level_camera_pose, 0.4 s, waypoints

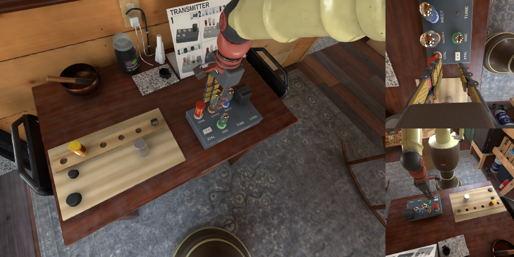R 119 490 351, 0 100 -1, 48 -1 -88, 36. Camera 707, 9 89 44, 100 -10 0
R530622338500600499548499412036

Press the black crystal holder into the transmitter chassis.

R491639338500600499548499412031
